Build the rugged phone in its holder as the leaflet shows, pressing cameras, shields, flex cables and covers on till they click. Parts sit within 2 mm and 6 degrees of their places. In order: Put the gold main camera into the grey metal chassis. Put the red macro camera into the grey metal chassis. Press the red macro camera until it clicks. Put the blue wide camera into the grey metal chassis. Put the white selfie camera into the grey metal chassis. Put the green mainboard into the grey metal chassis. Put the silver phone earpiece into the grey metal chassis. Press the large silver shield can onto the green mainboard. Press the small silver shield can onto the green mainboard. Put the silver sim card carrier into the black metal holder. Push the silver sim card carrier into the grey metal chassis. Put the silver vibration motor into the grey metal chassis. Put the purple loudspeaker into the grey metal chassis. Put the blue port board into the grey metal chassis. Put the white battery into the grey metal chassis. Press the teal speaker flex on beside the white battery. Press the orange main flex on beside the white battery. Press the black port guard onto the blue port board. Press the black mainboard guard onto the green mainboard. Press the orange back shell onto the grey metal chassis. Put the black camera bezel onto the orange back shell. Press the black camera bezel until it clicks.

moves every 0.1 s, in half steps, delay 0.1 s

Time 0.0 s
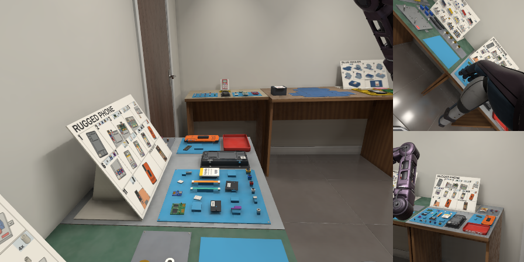C518 R616536356500600500400500490081t513490603i518589604m503590605r489590602l476588586e618468418

hold
Rm500499500
Ri498500500m500484499r500491501l500498501
Ri496500500m500463488r500464495l502480506
Ri496500500m501453468r502447473l505455497
Ri497500500m502465463r502457456l506449473
Rm501485474l503469461
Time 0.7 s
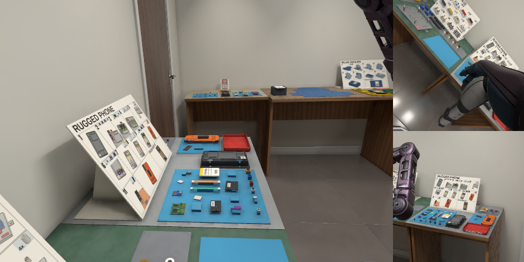C518 R616536356500600500400500490064t513490603i514589604m504544584r490542587l479553589e618468418

Rr501497482l502490471
Rm500499495l500500487
Rm500500496r500501496l501500495
B504501497
Rr500500498 B513504491
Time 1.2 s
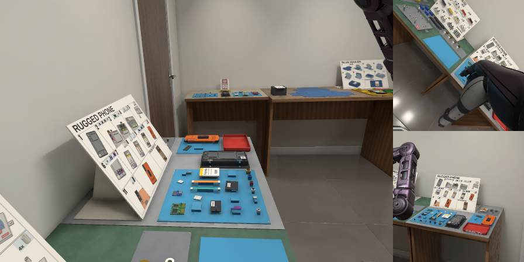C518 R616536356500600500400500491061t513489603i513589604m505537563r492534557l482532551e618468418

R498500498r500500499 B526508481
B540511472
B551514464
B558516459
B562517455
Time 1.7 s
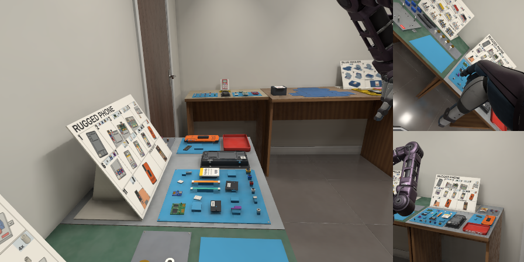C518 R595536356500600500400500499061t513489603i513589604m505537563r492534556l482533550e606468418

B564517455
B562516456
B555515461
B546513467
B536510475
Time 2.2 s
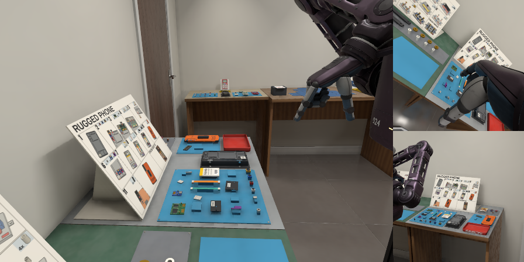C518 R560536361500600500401500515061t513489603i513589604m505537563r492534556l482533550e580468421

B523506483
B510503493
hold
hold
hold
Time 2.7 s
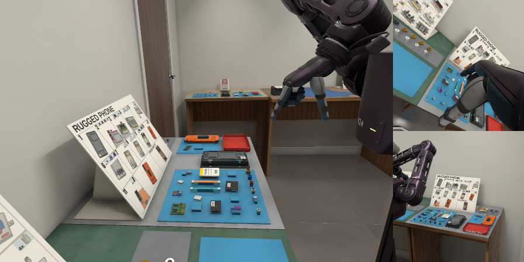C518 R552535363500600500402500518061t513489603i513589604m505537563r492534556l482533550e572468423

hold
hold
hold
hold
hold
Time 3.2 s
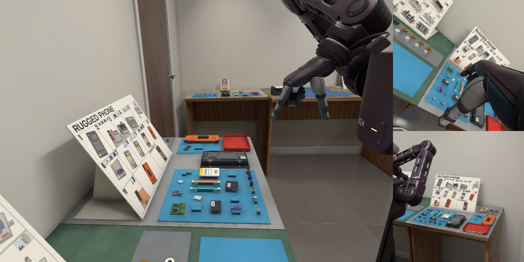C518 R552536363500600500402500518061t513489603i513589604m505537563r492534556l482533550e572468423

R502502500500500498500
R506506499497502492500
R514512501493504483500e495504510
R522518500490508473500e495506516
R532520499485510465500e492510523
R540520497480512455500e488516529
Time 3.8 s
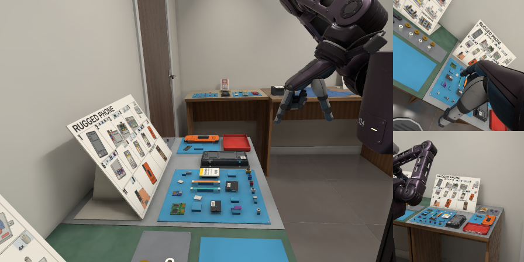C518 R554538363510599496403510521061t513489603i513589604m505537563r492534556l482533550e571469425

R547516492474514448500e487516535
R553512486469520440500e485520539
R556502479462524435500e484526544
R554486471458530429500e484530548
R547468462451536424500e484534553
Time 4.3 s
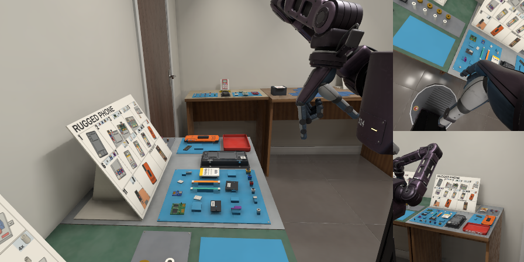C518 R567541360548583470420555526061t513489603i513589604m505537563r492534556l482533550e568473433

R530450455445544422500e485540555
R508432453441552421500e485544561
R480420457439560419500e487548563
R447410464439568419500e491550565
R410412479439578417500e496554567
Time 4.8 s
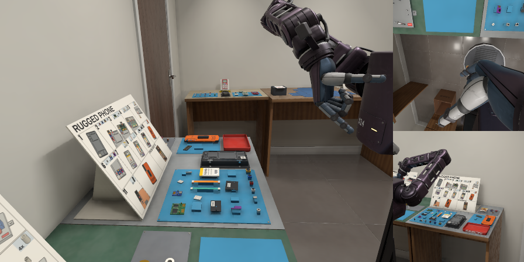C518 R573526349561520423478597508061t513489603i513589604m505537563r492534556l482533550e565482446

R376424500445584418500e500556566
R346444525451592416500e504560566
R326474553459596415500e507562564
R318510581467598412500e513560563
R326550607477596412500e517560561
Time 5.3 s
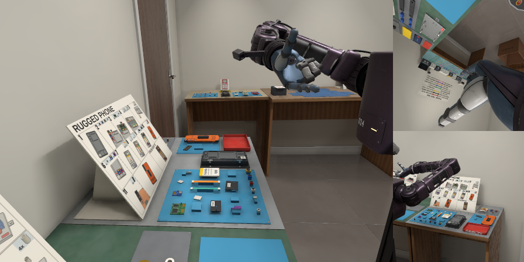C518 R540508351487460409532585458061t513489603i513589604m505537563r492534556l482533550e565495461

R344588625484594407500e521560558
R373618637490588406500e525558554
R406644646496582402500e528556552
R446658647497576398500e532554549
R488664642497568394500e536552547
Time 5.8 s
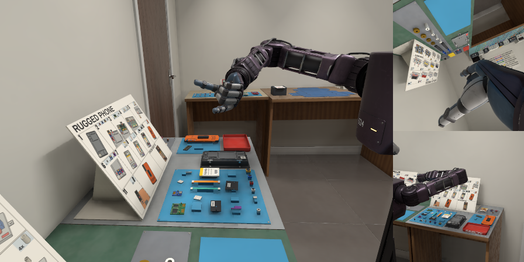C518 R503530383411493455536548420061t513489603i513589604m505537563r492534556l482533550e570508474

R525660632495564390500e542548547
R558646618491560390500e544542543
R583628601489556393500e543536537
R599604582489550399500e543530533
R604580564488542407500e540526527
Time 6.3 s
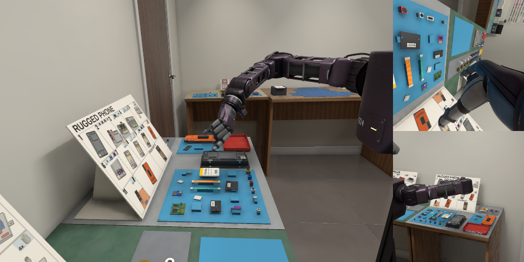C518 R511569415429570498517515403061t513489603i513589604m505537563r492534556l482533550e580519484

R600558546489534419500e536522523
R589540533490528431500e532520519
R574524522491520445500
R559516515494516456500
R541508509495510468500
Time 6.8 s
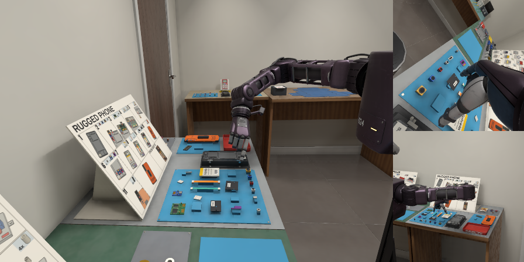C518 R535584426485599502495501400061t513489603i513589604m505537563r492534556l482533550e589524490

R524504504498506482500
hold
hold
R500498498500500500500
hold
Rt500502501i500498501
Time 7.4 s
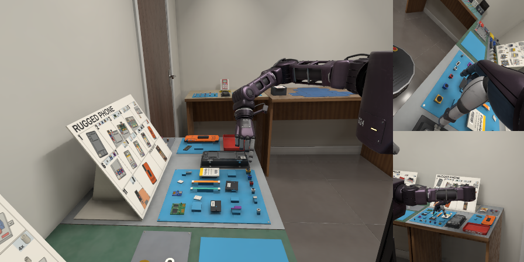C518 R541586428500600500490500401061t513489603i513589604m505537563r492534556l482533550e591525491

Rt500509500i500491499
R498498498t500512496i500489497
R498514498t500512494i500487490
R498538498500498500500i500489488
R500556500i500490491
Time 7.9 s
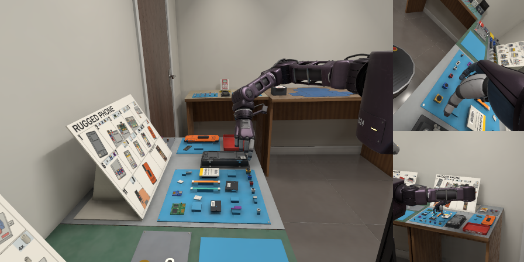C518 R541587428500600500490500401035t515507603i513573598m505537563r492534556l482533550e591526491

R502562500500498500500i501490496
R502554498t499495490i501491499
R502544498t499502487i501495499
R500528498t500509491i500495500
R500514498t500510495i500497500
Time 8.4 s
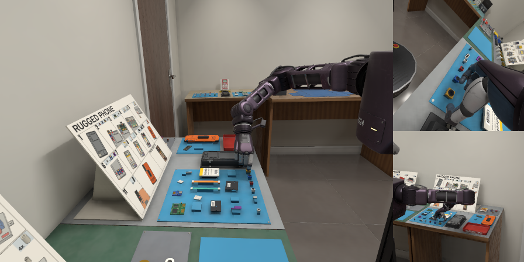C518 R541600428500600500491500400027t513508594i514560591m505537563r492534556l482533550e589532489

Rt501509498
R502500498t500504499
hold
Rt500502500
Rt500501500i500499500
Rt501502500i501496499m500500498r500500498l500500499
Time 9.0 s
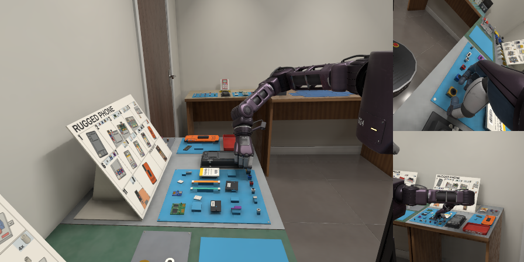C518 R541601428500600500491500400016t513519591i514558592m505537563r492534556l482533550e588533489

Ri500499500m501500500r500500499l500501500
Ri500501500l500501500
R502498496t500501500m500500501r500500501l500500501
Rt500501500
hold
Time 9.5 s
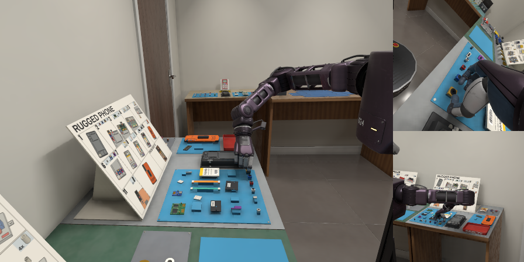C518 R541601428500600500491500400013t514521590i514557592m505537562r492534555l482533550e588533489

hold
R500504498
R502508498
R502510498
R502510498500498500500
R500508498
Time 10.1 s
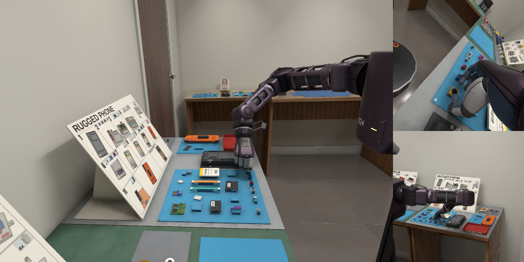C518 R541602428500600500491500400013t514521590i514558592m505537562r492534556l482533551e588533489

R500506498
hold
hold
Rt500505500i500495500
hold
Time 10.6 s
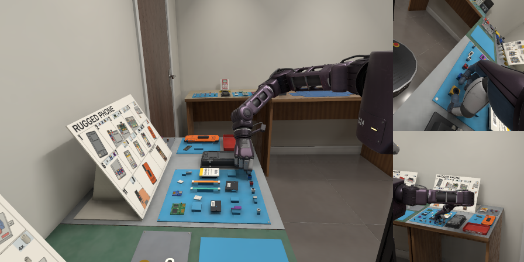C518 R541603427500600499492499400013t514522590i514557591m505537562r492534556l482533551e588534489

hold
Ri500495500
hold
Rt500501500i500495500
R502502498t500498500i500499500
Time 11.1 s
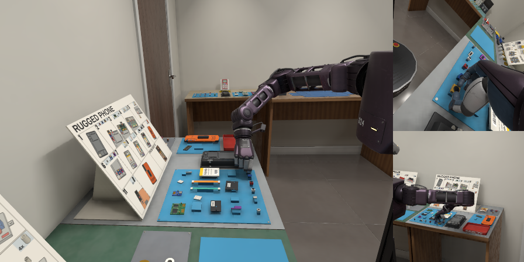C518 R541603427500600499492499400005t514526590i515551592m505536562r492534556l482533551e588534489

R502502498502500500500t500501499i500497499m500500498r500500498l500500498
Rm500500497
Rt501503499r500500497
Rm500500497l501500498
Rr500500498
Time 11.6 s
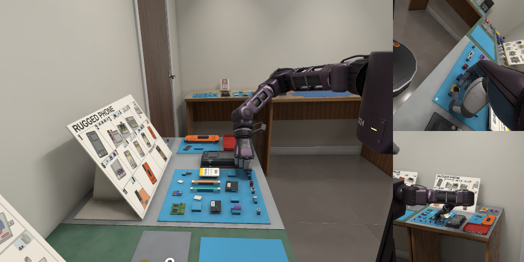C518 R541603427500600500492500400005t514526590i515550592m505536559r492534553l482533549e588534489

Rm500500498r500501498l500500498
hold
R502500498
R502496498
R500486500r500501499l500501499
R496472500i501496499e502482504
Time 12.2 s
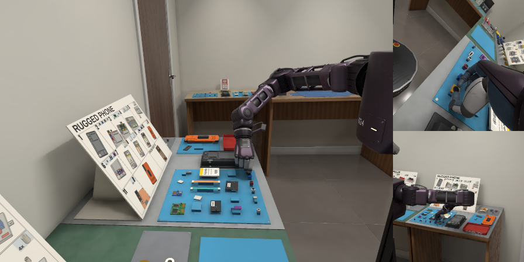C518 R541603427500600500492500400005t515526590i515550592m505536557r492534551l482533546e588534489

R483462507e496478500
R463462519
R438470531
R415482543
R404494550
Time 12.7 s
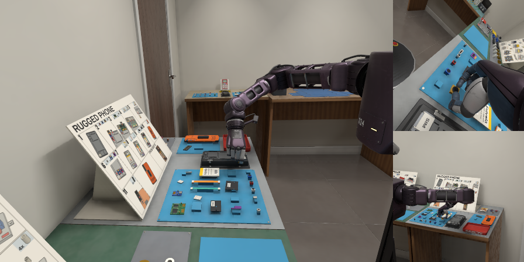C518 R533595432500600500492500400005t515526590i516550592m505536557r492535550l482534545e586531488

R402500552e445510460
R410500550
R419500545
R435504536
R450510526
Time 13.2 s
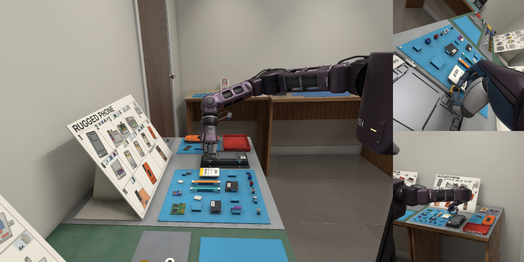C518 R511595445501600499492499400005t515526590i516550592m505536557r492535550l482534545e574534479

R469512517
hold
R498504500
hold
hold
hold
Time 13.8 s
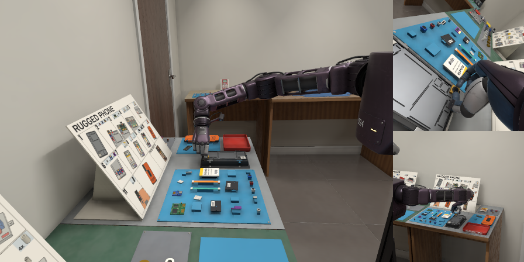C518 R505597448500600500492500400005t515526590i516550592m505536557r492535550l482534545e568536473

R500498500499504492500
R498498502498506482500
R498502502498508474500
R498504500498508476500e462500451
R500502500499506484500
